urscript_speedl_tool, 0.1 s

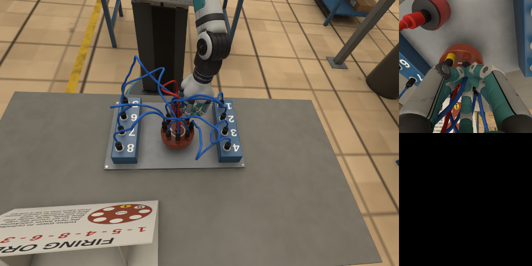R 36 594 465, -17 98 -10, 27 -6 -96, 5, tips 0 -9 145, 9 -3 145, 6 9 145, -5 10 145, -9 -4 146. Base. Camera 1537, 10 84 54, 99 -12 0

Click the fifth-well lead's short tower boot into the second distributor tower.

speedl(in_tool([-0.004, -0.001, 0.000, 0.00, 0.00, 0.00]), a=5)
rq_move(245)
set_thumb([0.000, 0.000, 0.000])
set_index([0.000, 0.000, 0.000])
set_middle([0.000, 0.000, 0.000])
set_ring([0.000, 0.000, 0.000])
set_little([0.000, 0.000, 0.000])
set_base([0.000, 0.000, 0.00])
